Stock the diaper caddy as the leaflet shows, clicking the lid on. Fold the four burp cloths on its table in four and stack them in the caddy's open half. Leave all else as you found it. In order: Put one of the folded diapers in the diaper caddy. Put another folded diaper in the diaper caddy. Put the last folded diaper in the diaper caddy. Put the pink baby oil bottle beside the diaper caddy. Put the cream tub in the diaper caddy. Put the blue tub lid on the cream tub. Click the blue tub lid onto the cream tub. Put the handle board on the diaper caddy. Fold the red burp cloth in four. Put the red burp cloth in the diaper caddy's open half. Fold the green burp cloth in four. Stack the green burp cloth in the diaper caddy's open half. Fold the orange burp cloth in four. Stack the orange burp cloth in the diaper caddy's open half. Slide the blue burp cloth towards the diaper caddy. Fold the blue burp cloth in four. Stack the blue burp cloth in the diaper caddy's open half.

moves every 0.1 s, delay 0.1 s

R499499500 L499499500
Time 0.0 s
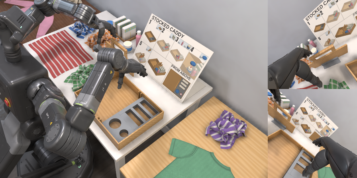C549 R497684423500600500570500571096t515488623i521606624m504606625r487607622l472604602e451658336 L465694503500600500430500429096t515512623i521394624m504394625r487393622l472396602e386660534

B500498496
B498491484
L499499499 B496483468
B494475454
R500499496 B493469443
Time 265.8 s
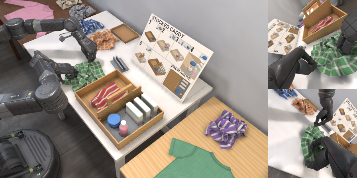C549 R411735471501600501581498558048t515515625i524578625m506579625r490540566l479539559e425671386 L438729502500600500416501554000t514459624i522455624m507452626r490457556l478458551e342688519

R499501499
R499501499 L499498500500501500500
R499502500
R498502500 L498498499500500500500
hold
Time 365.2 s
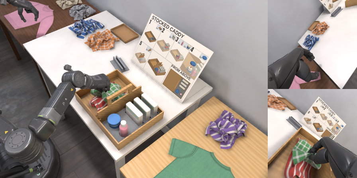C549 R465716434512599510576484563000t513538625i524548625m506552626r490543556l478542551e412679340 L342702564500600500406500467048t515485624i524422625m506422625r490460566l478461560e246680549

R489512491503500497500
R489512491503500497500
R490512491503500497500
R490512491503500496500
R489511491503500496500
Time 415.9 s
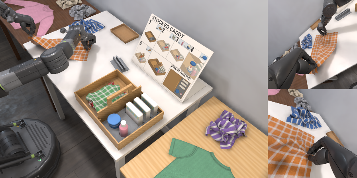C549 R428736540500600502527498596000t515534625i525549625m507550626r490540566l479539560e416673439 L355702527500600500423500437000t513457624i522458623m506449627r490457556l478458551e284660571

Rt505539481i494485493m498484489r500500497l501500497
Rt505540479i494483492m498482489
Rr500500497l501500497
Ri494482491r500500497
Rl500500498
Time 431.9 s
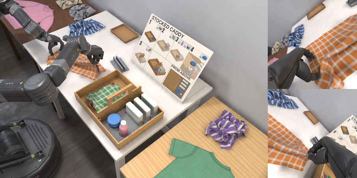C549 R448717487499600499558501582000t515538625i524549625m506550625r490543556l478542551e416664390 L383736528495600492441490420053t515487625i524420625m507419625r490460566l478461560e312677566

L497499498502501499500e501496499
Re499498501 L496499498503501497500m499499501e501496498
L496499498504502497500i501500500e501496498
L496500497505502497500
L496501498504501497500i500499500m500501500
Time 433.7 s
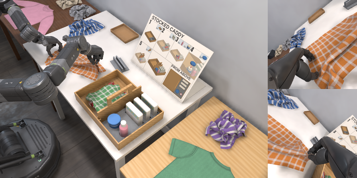C549 R448717487499600499558501582000t515538625i524549625m506550625r490543556l478542551e416664391 L381737527501600501438501422046t515485625i523424625m506423625r490460566l478461560e313675565

Lt500495500i500505500m500505500
Lt501495500i500505500m500505500
Lt501495500i500505500m500505500
Lt501495500i500505500m500505500
Lt501494500i500505500m500505500
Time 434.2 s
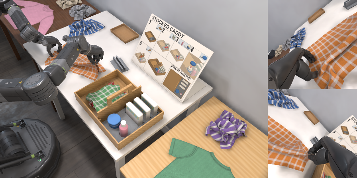C549 R448717487499600499558501582000t515538625i524549625m506550625r490543556l478542551e416664391 L381737527501600501438501422034t514481625i523432625m506431625r490460566l478461560e313675565

Lt500494500i500505500m500505500
Lt500494500i500505500m500505500
Lt500493500i500505500m500505500
Lt501493500i500505500m500505500
Lt501493500i500505500m500506500
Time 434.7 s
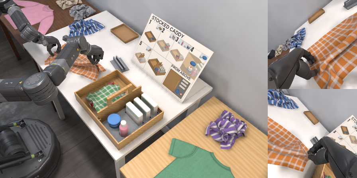C549 R448717487499600499558501582000t515538625i524549625m506550625r490543556l478542551e416664391 L381736527501600501438501422021t514475625i523440626m506439626r490460566l478461560e313675565

Lt501492500i500505500m500506500
Lt500492500i500506500m500506500
Lt500492500i500506500m500506500
Lt500492499i500506499m500506499
Lt501491499i500506498m500506499
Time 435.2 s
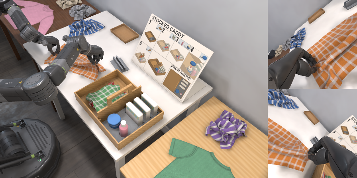C549 R448717487499600499558501582000t515538625i524549625m506550625r490543556l478542551e416664391 L381736527501600501438501422004t514466625i524447626m506447626r490460566l478461560e313675565

Lt501490499
Lt501487496i498505498m499505497
Lt503472489i496512496m498512493r500500497l501500498
Lt506460479i494518492m497519488
Lt507459478i493519491m498520488r500500497l501500497
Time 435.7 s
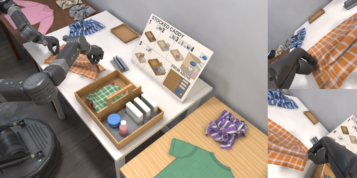C549 R448717487499600499558501582000t515538625i524549625m506550625r490543556l478542551e416664391 L382736527501600501438501422000t514463626i524451625m506449626r490460565l478461559e313675565

Lr500500497l501500497
Lt507459478
Lr500500497l500500498
Lr500500497l500500498
Lm497520488l500500498
Lt507459478r500499497l500499498
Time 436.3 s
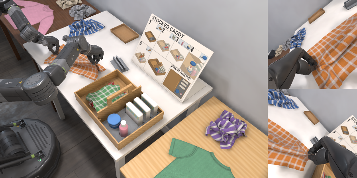C549 R448717487499600499558501582000t515538625i524549625m506550625r490543556l478542551e416664391 L382736527501600501438501422000t513462625i524453625m506450626r490460560l479461554e313675565

Ll500499498
hold
Lr500499499l500499499
Ll500499499
Lr500498499
hold
L499500500
R499497500500501499500 L499497501
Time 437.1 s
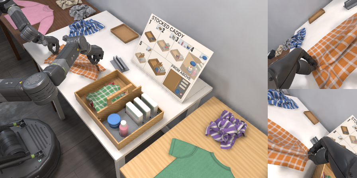C549 R448717487499600499558501582000t515538625i524549625m506550625r490543556l478542551e416664391 L381736527501600501438501422000t513462625i525453625m507450626r490458556l478459551e313675565

R499495500 L500493502
R499493499 L500487503500501500500
R499490499501501500500 L501482503
R499489499501502500500 L502479504500501500500
R499488499500502500500 L502478504499501500500
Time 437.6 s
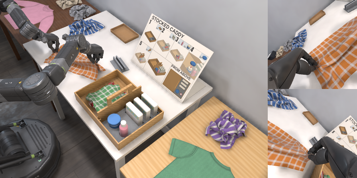C549 R449715486500600500559500581000t515538625i524549625m506550625r490543556l478542551e415663390 L382731528500600501437501422000t513462625i525453625m507450626r490458556l478459551e312673565

R500488498500502499500 L502477504499502500500
R500488499500502499500 L502477505
R499489499500502500500 L503476506500502500500e496487498
R499489500500503500500 L503478507
R500489500500503500500 L504479509500502500500
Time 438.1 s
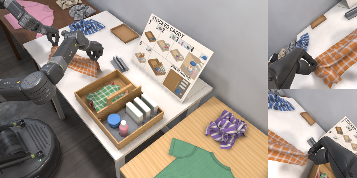C549 R449710486500600500562500579000t515538625i524549625m506550625r490543556l478542551e415662390 L384720530500600500435500424000t513462625i524453625m507450626r490458556l478459551e309668565

R500489501500503500500 L505480511500503500500
R500490501500503500500 L506482512500503500500
R500491502500504500500 L507483513500503500500
R501491502500504499500 L507482514500503500500
R501490503500504499500 L507482514500503500500
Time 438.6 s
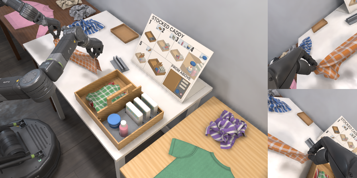C549 R450705486500600500567500574000t515538625i524549625m506550625r490543556l478542551e414660391 L388711536499600500431500427000t513462625i524453625m507450626r490458556l478459551e307665565

R500490503500504500500e498492506 L507483514500503499500
R500491503500504500500 L508485514500504499500
R501493503500504500500 L509487514500504500500
R503495503500504500500 L510490515500503500500
R503496504500504500500 L512492516500503500500
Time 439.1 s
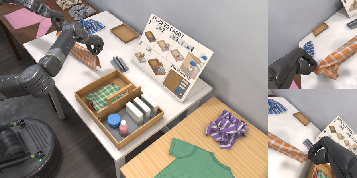C549 R451702488501600500571499570000t515538625i524549625m506550625r490543556l478542551e413657393 L392704543500600500428500431000t513462625i524453625m507450626r490458556l478459551e305664566

R503498505500504500500 L513495516500503499500e503500499
R504498505500504499500 L514496516500503499500
R503498505500503500500 L513497515500503499500
R503499504500503500500 L511498513
R502499503 L508498510501502500500
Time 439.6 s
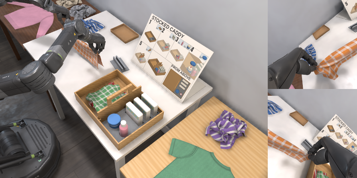C549 R453701490500600500576500565000t515538625i524549625m506550625r490543556l478542551e414655397 L400702551500600500424500435000t513462625i524453625m507450626r490458556l478459551e307664565

R501499502 L505498507
R499498501500501500500 L502498504
R499498501 L500499501
L499499500
hold
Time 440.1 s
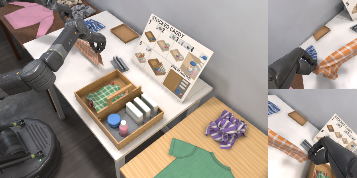C549 R454701491500600500577500563000t515538625i524549625m506550625r490543556l478542551e414655398 L402702554499600501423500436000t513462625i524453625m507450626r490458556l478459551e309665564

hold
hold
hold
hold
R495499497 L495499498
R491499494 L491499494
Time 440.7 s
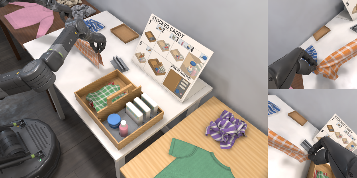C549 R454701491500600500577500563000t515538625i524549625m506550625r490543556l478542551e414655399 L402702554500600501423500436000t513462625i524453625m507450626r490458556l478459551e309665564

R486499489 L485499489
R481499485 L481499486
R476500481e494499479 L476499482499500500500e487496505
R472500479 L473499479e487494504
R471500478 L471500478e486496505
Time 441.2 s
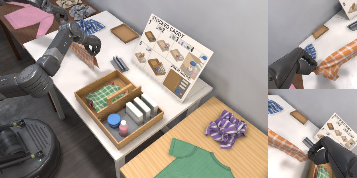C549 R447702485500600500577500563000t515538625i524549625m506550625r490543556l478542551e412655391 L395702548500600500423500436000t513462625i524453625m507450626r490458556l478459551e304664566

R472501478 L471500478e487497505
R473502479e498515478 L472501479e489497504
R474502480e499518479 L474502480e490497503
R477505481 L477505483e492499503
R480503484 L479503484
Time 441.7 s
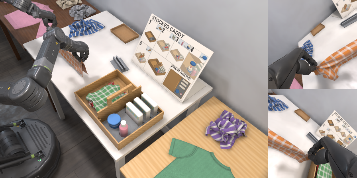C549 R433703474500600500577499563000t515538625i524549625m506550625r490543556l478542551e410660379 L381703537500600500423500436000t513462625i524453625m507450626r490458556l478459551e298662568

R480505486 L480505485
R483507488 L483507488
R488509491 L488509492
R493510495 L493511495
R498512500499499501500 L499511500
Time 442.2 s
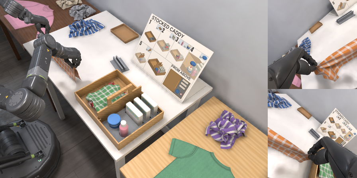C549 R425706467501600500577499563000t515538625i524549625m506550625r490543556l478542551e408664372 L373706530500600500423500436000t513462625i524453625m507450626r490458556l478459551e296662569

R504511505 L504511504499500501500
R509509508499500501500 L508510508498500501500
R511508510 L511508510
R512507511499500502500 L512507512499500501500
R512507511498500502500 L512507511499501502500
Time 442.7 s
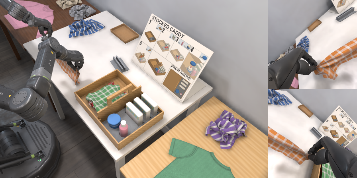C549 R428712469499600499577501564000t515538625i524549625m506550625r490543556l478542551e410665374 L376712532499600498423498436000t513462625i524453625m507450626r490458556l478459551e297666570

R512507511498500502500e505494515 L512508511498500503500
R512508511498500502500e505494516 L512508511498500503500e506504499
R512508510498500503500 L511509510497500502500e505504499
R511510510497500503500 L510511510497500503500
R510512509497500503500 L510512509497500504500
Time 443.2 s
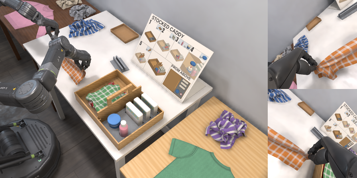C549 R435717475494600495577508564000t515538625i524549625m506550625r490543556l478542551e413663382 L382716538494600495423492437000t513462625i524453625m507450626r490458556l478459551e300669570

R510512509497500504500 L511512510497500504500
R510511509497500504500 L511512510497500503500
R510511510496500504500 L510512509496500503500
R510512510496500504500 L510512509496500504500
R511511510497500503500 L510512510497500504500
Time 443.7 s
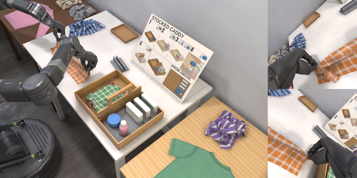C549 R440723479487599489576517563000t515538625i524549625m506550625r490543556l478542551e416663390 L388723542487598489424483437000t513462625i524453625m507450626r490458556l478459551e304673569

R511511509498500503500 L510511509498500503500
R510511509497501503500 L510511509497500503500
R510510510497501503500 L511511510497500503500
R511509510498500503500 L511510510498500503500
R510508509498500502500e503503518 L510508509498500502500
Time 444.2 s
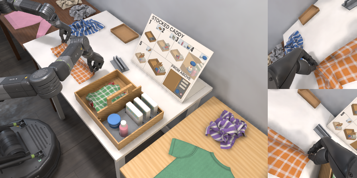C549 R446730484481597484575525561000t515538625i524549625m506550625r490543556l478542551e418665400 L394730547480597483425474439000t513462625i525453625m507450626r490458556l478459551e310678567

R509506508499500501500e502501517 L508505508
R506503506499500501500 L505503506499500501500
R503501504 L503502504
hold
hold
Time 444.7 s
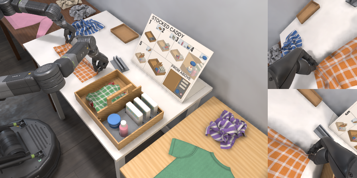C549 R450733488477596481574529561000t515538625i524549625m506550625r490543556l478542551e419666407 L398733551477595481426470439000t513462625i525453625m507450626r490458556l478459551e313680566

R499498500
hold
L499499501
hold
Rt504534483i495485493m499486491r500499501l500500501 Lt506463481i494514493m497518489
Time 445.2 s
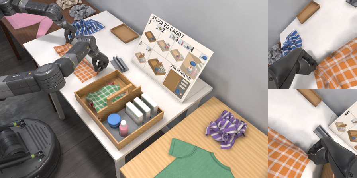C549 R451733488478596482574529561000t515538625i524549625m506550625r490543556l478542551e419666407 L398733551477595481426470439000t513462625i525453625m507450626r490458556l478459551e314680565

Rt502517492i499500499m500498496r500498503l500500503 Lt504481492i498499500m499505495r500502502l500501501
Rt500497499i500512500m501512500r500499505l501498506 Lt502503498i500487501m499490499r500502505l501502506
Rt500489500i501516501m501516501r500498506l501497507 Lt502511499i501483500m499485499r500502509l501502505
Rt499485501i500518500m500516501l500499503 Lt501514500i500482500m499485500
Rt500489501i500509500m500509501r500500502l500500502 Lt500511501i499489500m500491500l500500502
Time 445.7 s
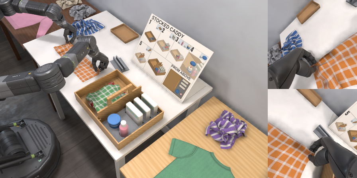C549 R451733488478596482574529561013t515534624i524562626m507562625r490541562l479539557e419667407 L398733551477595481426470439012t515466624i524440625m506438625r490460563l479461556e314680565

Rt500496500i500502499m500502500r500500502l500500502 Lt500504500i499497500m500497500
Lm500501500r500500501l500500502
Rt500501500r500500502 Lt500499500
Rr500500502l501500501 Ll500500502
hold
Rr500499501
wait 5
L499498500
R500495501 L500495501
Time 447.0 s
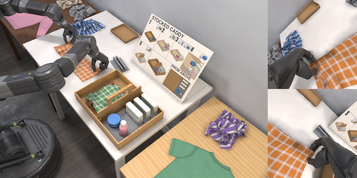C549 R451733488478596482574529561024t515527624i524567625m506567625r490540566l479539560e419666407 L398733551477595481426470439024t515472624i523433625m506434625r490460566l478461559e314680565

R502491503 L502492502
R503486504500499500500 L503487504e504491496
R503483505 L503483505501500499500
R500480504502497498500 L500479505502500497500
R497480502503495496500 L496479504503500496500
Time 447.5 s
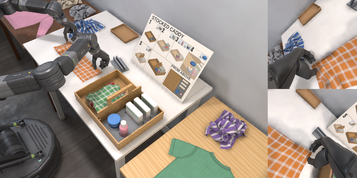C549 R452730489477596481573529561024t515527624i524567625m506567625r490540566l479539560e419665409 L400730552477595481426470439024t515472624i523433625m506434625r490460566l478461559e314677564

R495480501504494496500 L492479504504500496500
R494480501504493496500 L492478504504500496500
R494480501504493496500 L492479503503500495500
R494481501504493496500e497495490 L492480503503500495500
R495485500503494496500e498495495 L493484502503500496500
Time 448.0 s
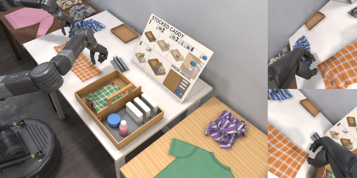C549 R451719490486598486568520571024t515527624i524567625m506567625r490540566l479539560e418663404 L398718555485598487424480438024t515472624i523433625m506434625r490460566l478461559e309672566

R496489500502496497500e498496496 L495488502
L497493501501500499500
R499497500
hold
hold
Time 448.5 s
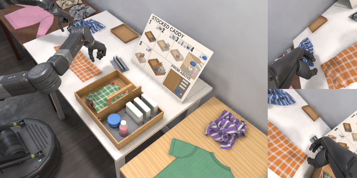C549 R450715490490599488564515575024t515527624i524567625m506567625r490540566l479539560e417662402 L396713556489599490424485437024t515472624i523433625m506434625r490460566l478461559e306670567

R498498500
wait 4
R496499501501498500500t500493500i500506500m500506500 L497499501t500506500i500494500m500494500
R494498502501496500500t500488500i500512500m500512500 L495498501500501499500t500512500i500489500m500488500
R491498504501492500500t500487500i500512500m500513500 L493497502501502499500i500489500
R488499506501489500500i500508500m500508500 L491496504501503499500
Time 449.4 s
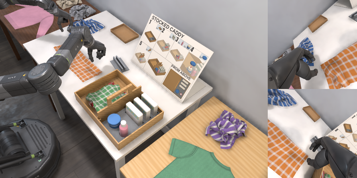C549 R449715491491599489562515577035t515522624i524572625m507572625r490540566l479539560e417662401 L396713556489599490423485437034t515477624i524428625m506428625r490460566l478461559e306670568

R486499508501486500500 L488495505501504499500t500503500
R484499510502484500500 L486494505501504498500
R482499510502482500500 L486493506501504498500
R481499510503482500500 L486493506501505498500
R482499510503482500500 L486494506501505498500
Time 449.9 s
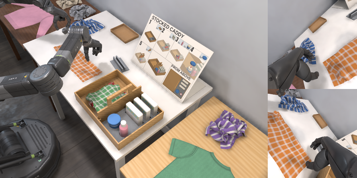C549 R443715495493599489544513589051t515513624i524580625m507580625r490540566l479539560e418664402 L391712558490599493420488442048t515485624i524422625m506422625r490460566l478461559e299671571

R483498510502482500500e502504507 L485494506501504498500
R483498510502482500500e502503507 L486494506501504499500e484499505
R482498510502482500500e502504507 L486494506500505499500e485498504
R482499509503482500500e503506509 L486493505501505498500
R482500509502482500500 L485494505501504498500
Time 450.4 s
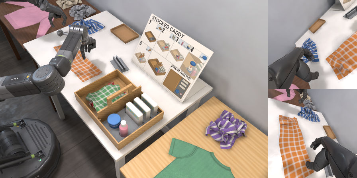C549 R434714500497600492510509599052t515513624i524580625m507580625r490540566l479539560e419667404 L384708561493600495414492449048t515485624i524421625m506422625r490460566l478461559e290670574

R483499510502482500500 L486494505501504498500
R482499510502482500500 L486495506501505499500
R483499509503482500500 L486495506501505499500
R483499509503482500500 L485494505501505498500
R483499509502482500500 L486493505501504498500
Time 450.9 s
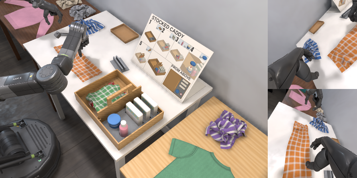C549 R425715506499600495478505597052t515513624i524580625m507580625r490540566l479539560e420671409 L377706565496600498410495456048t515485624i524421625m506422625r490460566l478461559e282672576

R482499509502482500500 L486494505501504498500
R483499509502483500500e500502515 L486494506501504498500
R483499509502483500500 L486494505501505499500
R485498508502485500500 L488494504500504499500
R488499506502487500500 L490495504500503499500
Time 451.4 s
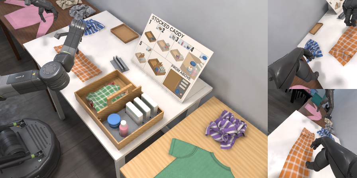C549 R417715511500600498449502586052t515513624i524580625m507580625r490540566l479539560e421673416 L370704568499600500407499463048t515485624i524421625m506422625r490460566l478461559e273673577

R491499504501491500500 L493497503501502499500
R494499503501494500500 L495497501
L497498499500501500500
R499500499500499500500
L500499499
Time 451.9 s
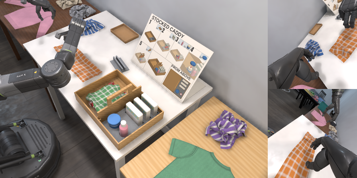C549 R413715513500600501437500577052t515513624i524580625m507580625r490540566l479539560e421675420 L367702569500600500406500466048t515485624i524421625m506422625r490460566l478461559e269674577

R499499499
hold
hold
hold
R501499498 L500499498
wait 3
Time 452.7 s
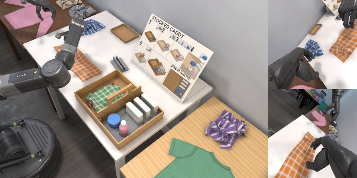C549 R413715513500600500436500577052t515513624i524580625m507580625r490540566l479539560e421675420 L367702569500600500406500467048t515485624i524421625m506422625r490460566l478461559e269674577

R499501499
R499504499
R500508499
R500511500
R500514501
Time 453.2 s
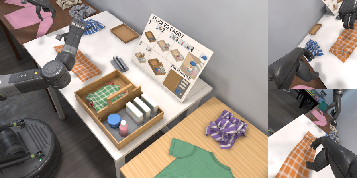C549 R413717513500600500436500577052t515513624i524580625m507580625r490540566l479539560e421676420 L367702569500600500406500467048t515485624i524421625m506422625r490460566l478461559e269674577

R500517501
R500519501e501508503
R500519500e501507503
R500520501500500501500e501508503
R501519501
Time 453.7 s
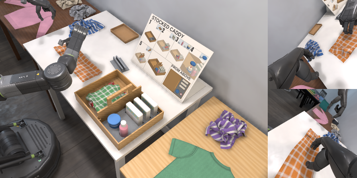C549 R414727514500600500436500577052t515513624i524580625m507580625r490540566l479539560e422679421 L367702569500600500406500467048t515485624i524421625m506422625r490460566l478461559e269674577

R501516501
R500512500
R499509499
R499505499
R500502499
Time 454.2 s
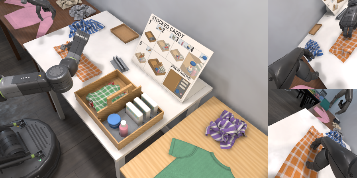C549 R414734515499600500436500577052t515513624i524580625m507580625r490540566l479539560e422683421 L367702569500600500406500467048t515485624i524421625m506422625r490460566l478461559e269674577

hold
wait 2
R499500499
hold
R499502500
R500502500
